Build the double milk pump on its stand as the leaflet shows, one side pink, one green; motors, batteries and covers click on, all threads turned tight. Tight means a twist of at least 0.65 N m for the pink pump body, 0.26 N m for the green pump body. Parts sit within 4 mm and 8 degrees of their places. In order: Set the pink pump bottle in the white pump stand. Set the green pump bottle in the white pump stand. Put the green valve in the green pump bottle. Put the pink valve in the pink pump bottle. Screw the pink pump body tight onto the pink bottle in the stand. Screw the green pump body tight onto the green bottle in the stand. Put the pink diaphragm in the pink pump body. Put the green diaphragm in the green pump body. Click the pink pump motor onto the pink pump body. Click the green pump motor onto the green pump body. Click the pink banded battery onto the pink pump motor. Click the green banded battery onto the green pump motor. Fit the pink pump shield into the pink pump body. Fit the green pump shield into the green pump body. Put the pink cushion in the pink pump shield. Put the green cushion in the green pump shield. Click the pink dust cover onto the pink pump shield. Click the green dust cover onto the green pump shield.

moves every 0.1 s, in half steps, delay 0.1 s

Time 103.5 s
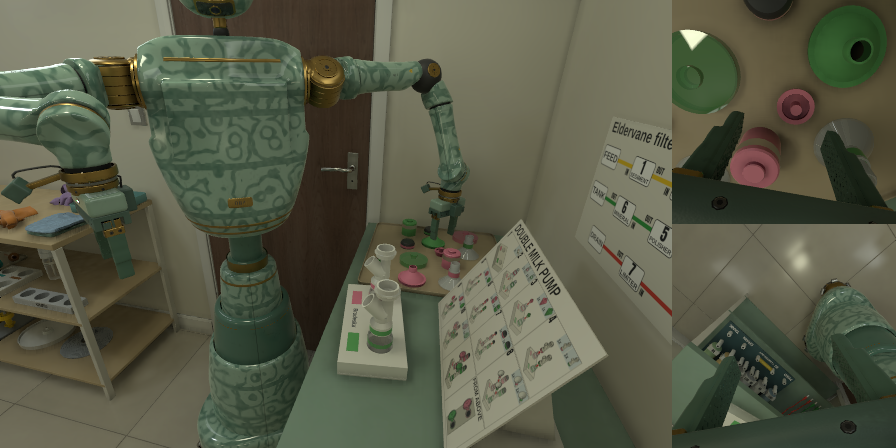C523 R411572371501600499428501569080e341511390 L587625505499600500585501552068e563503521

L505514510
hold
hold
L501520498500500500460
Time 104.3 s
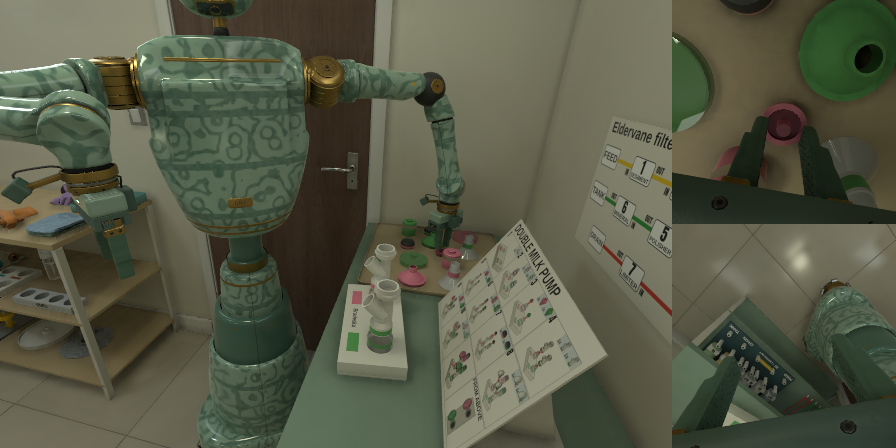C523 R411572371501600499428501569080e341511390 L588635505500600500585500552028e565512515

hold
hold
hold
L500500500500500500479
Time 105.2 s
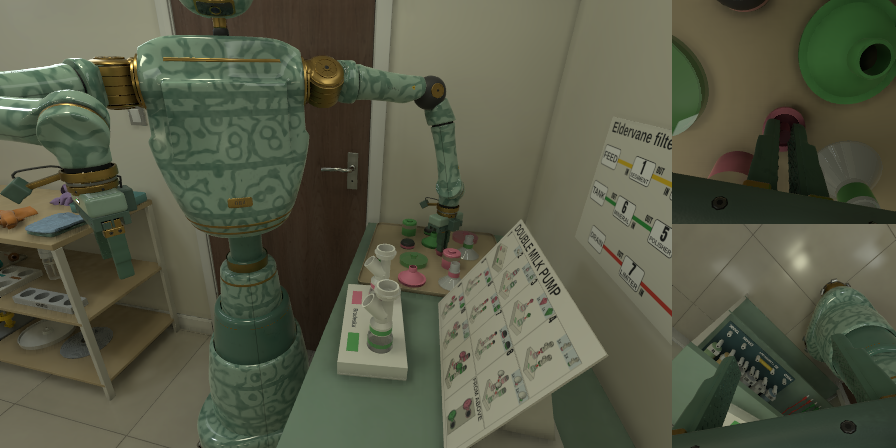C523 R411572371501600499428501569080e341511390 L588636505500600500585500552009e565513514

L500494500
L500482500
L488466495499508507500
L466448487497522516500
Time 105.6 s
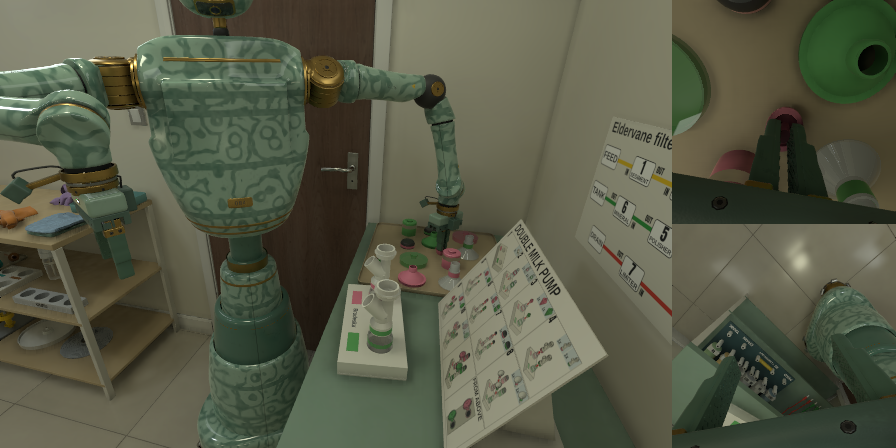C523 R411572371501600499428501569080e341511390 L588634505500600500585500552008e565510517

L437438475495540527500
L408436466493554536500
L393436456492564540500e488476529
L391438452492570540500e492488519
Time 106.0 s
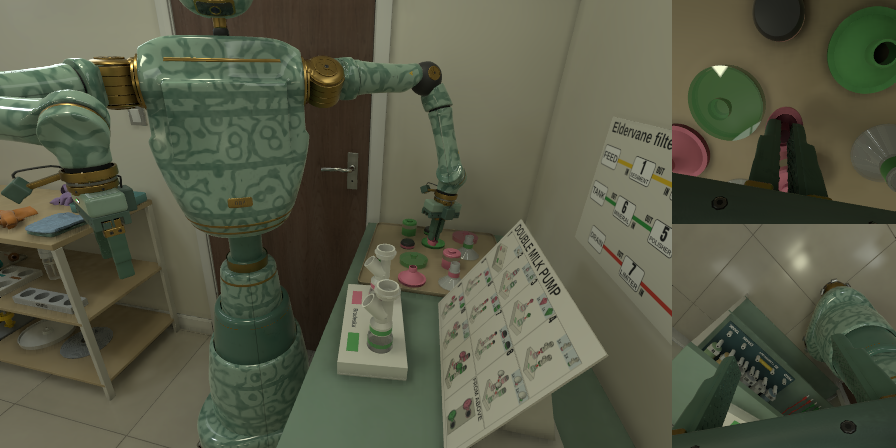C523 R411572371501600499428501569080e341511390 L573621500479598500595520522008e562501524

L395438445492574538500e496494507
L399438440490578533500
L405436432488578527500
L413436426485578521500
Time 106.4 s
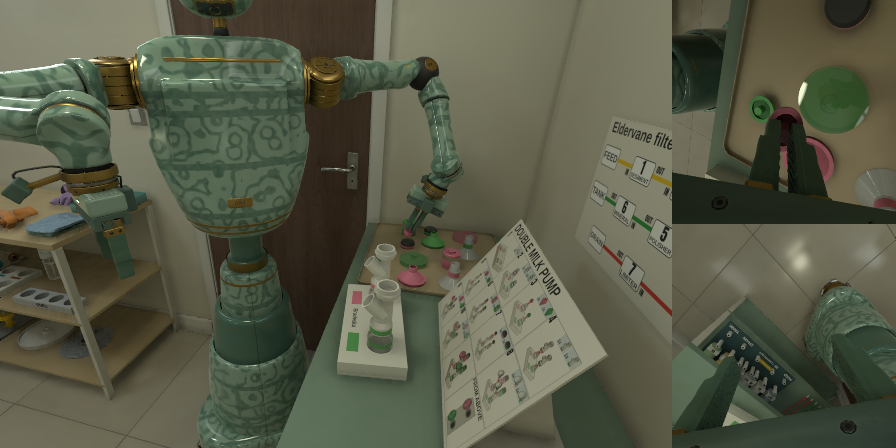C523 R411572371501600499428501569080e341511390 L551607488459590512585543468008e562501524

L424440420481578516500
L435440413479578509500
L445442404476576501500
L456446397473572495500
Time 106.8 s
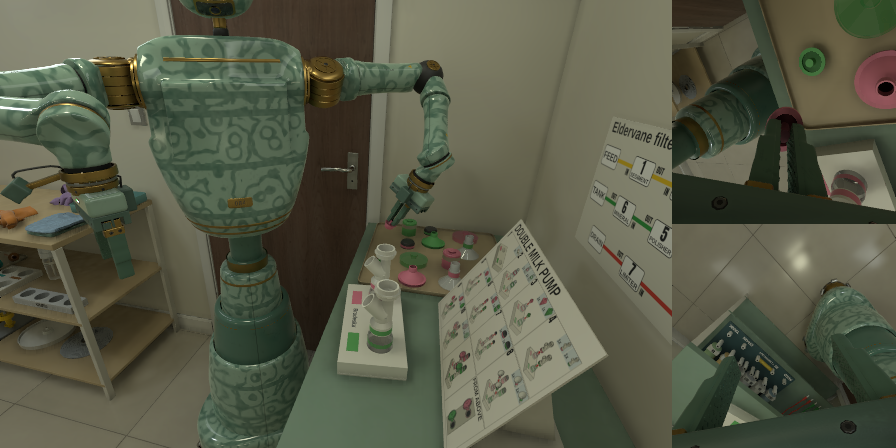C523 R411572371501600499428501569080e341511390 L536594470463590523549540422008e565505516

L468450389468568488500
L479456382466562481500
L488470385467552477500
L493488397470542474500e504522424
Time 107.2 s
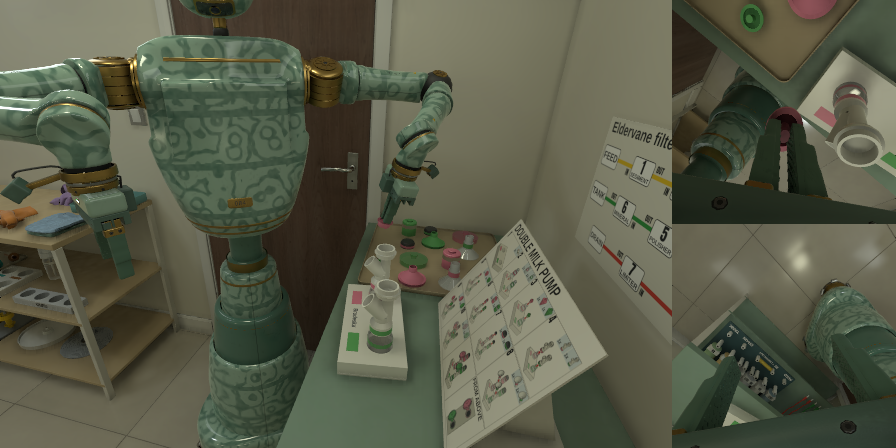C523 R411572371501600499428501569080e341511390 L531584446483598515508516402008e568513500

L497504424474530478500
L495516459483518486500
L496518486491508492500
hold
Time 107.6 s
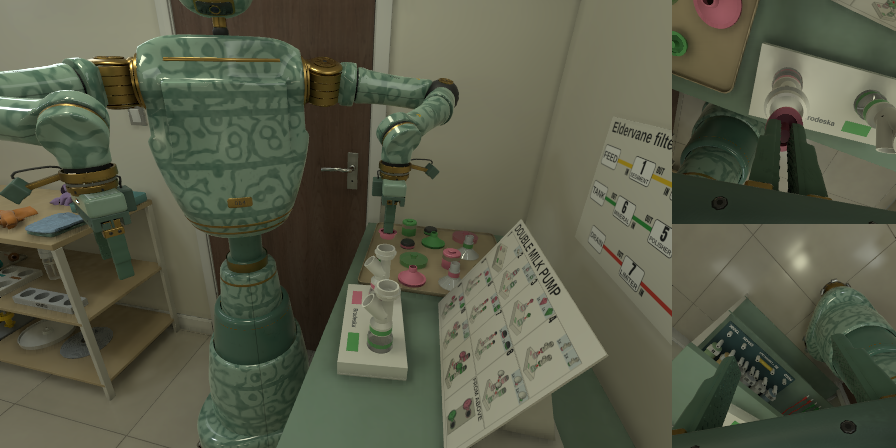C523 R410572371501600499428501569080e341511390 L529585432499600501489501401008e568516492

L499502502
hold
hold
hold
L500506503498500499500
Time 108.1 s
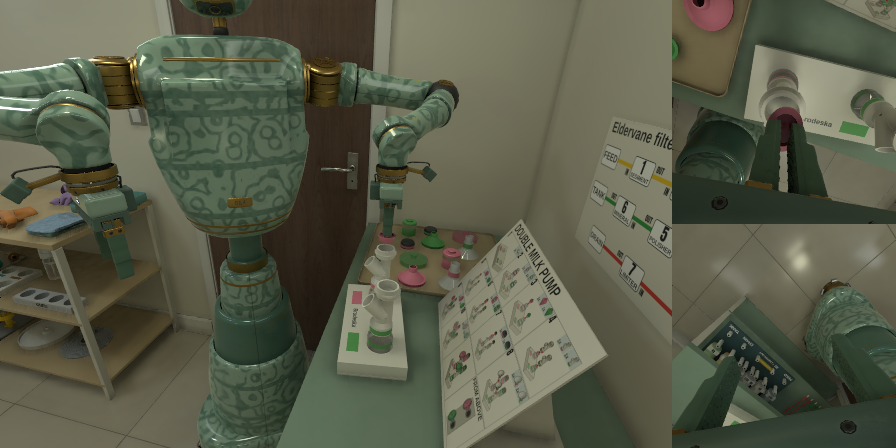C523 R411572371501600499428501569080e341511390 L529586432500600500489500401008e568516492

L500512503
L499518504
L500520503
L502520501
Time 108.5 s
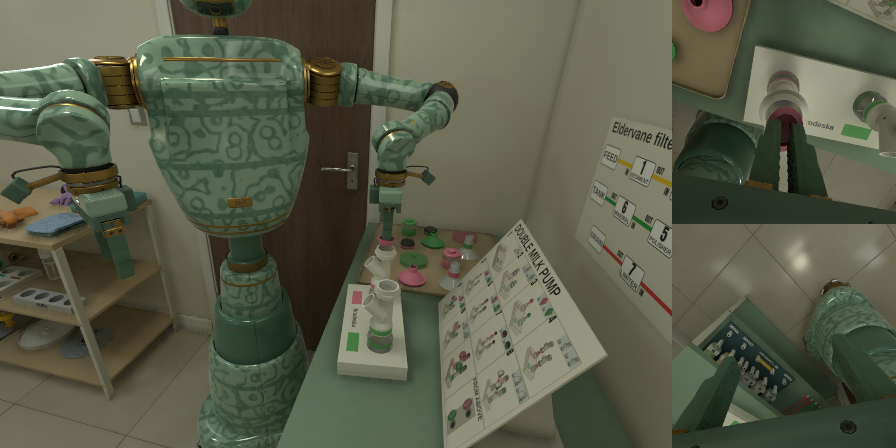C523 R411572371501600499428501569080e341511390 L529589432500600499489500401008e567517492

L500520500
L499520502
L499518502
L500510500
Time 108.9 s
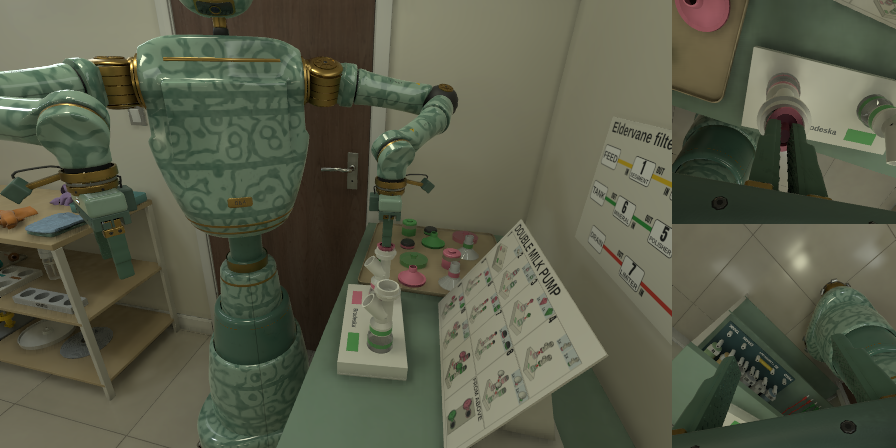C523 R411572371501600499428501569080e341511390 L529594432500600500489500401008e567518491

L500504500498500499500
hold
hold
L502500501500500500520
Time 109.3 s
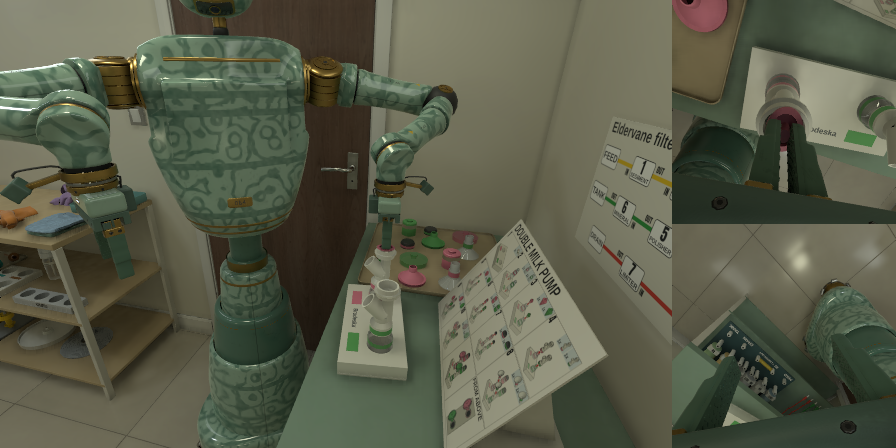C523 R410572371501600499428501569080e341511390 L529594432501600499489499401008e567519491

hold
hold
hold
L499498502
L499488502
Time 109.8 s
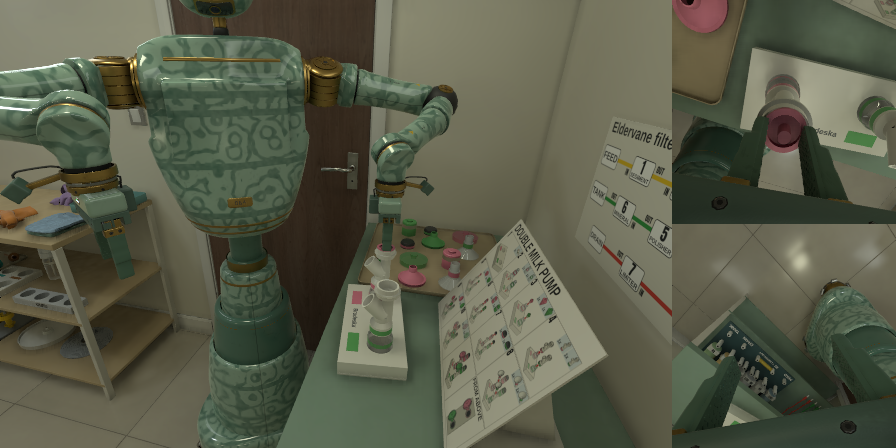C523 R411572371501600499428501569080e341511390 L530594432501600499489499401028e567519492

L500478503502500501500
L510466516502504504500
L519462537503506508500
L531482563504508511500
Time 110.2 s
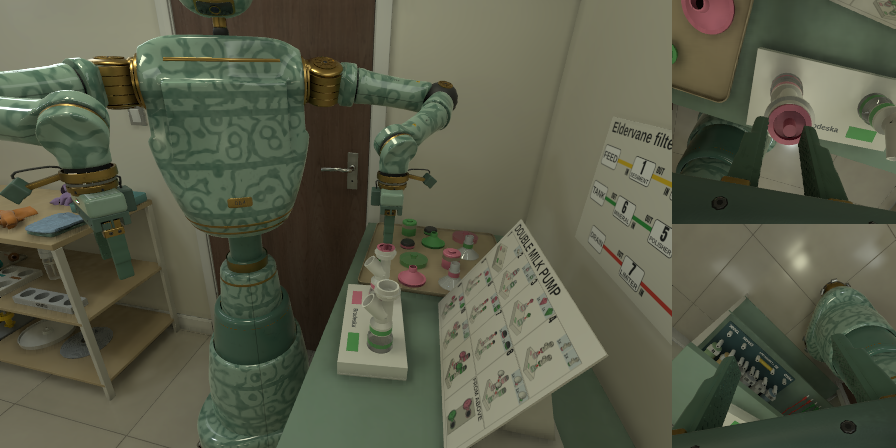C523 R411572371501600499428501569080e341511390 L532588436498600500487500401028e568514497

L541512582504512511500
L542540593502512507500
L536558596502510501500
L527570594500508497500
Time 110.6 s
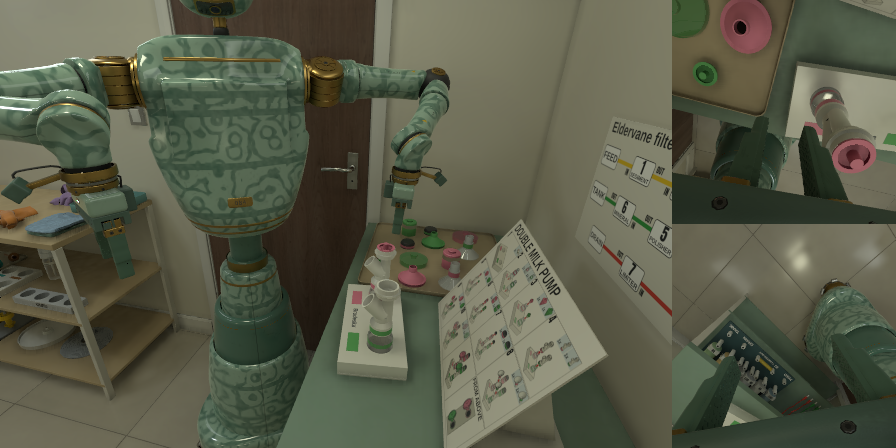C523 R411572371501600499428501569080e341511390 L540595455493600502479501402028e566506514

L518576589498506493500
L507580587497504492500
L495582585498502493500
L484580578500500494500
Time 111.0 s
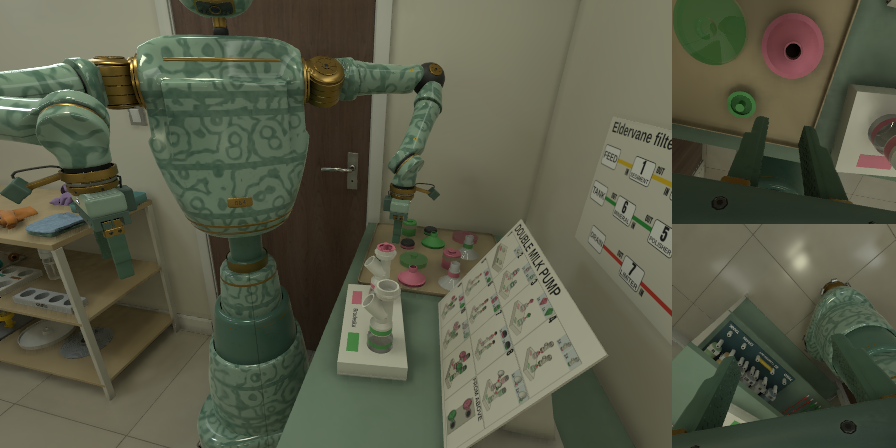C523 R411572371501600499428501569080e341511390 L542613474498600501476501403028e564505518

L474576570498498496500
L473558553
L477536536
L487516518
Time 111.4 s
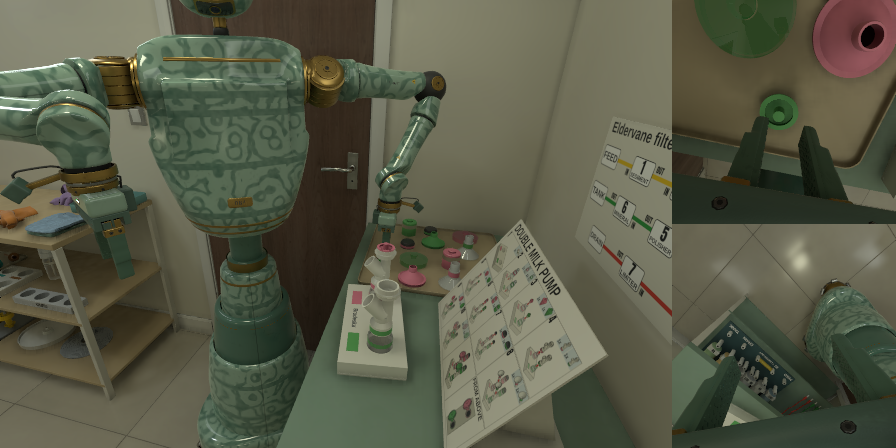C523 R411572371501600499428501569080e341511390 L537626486499600500477500403028e565511515

hold
hold
hold
hold
L501522496498500499500
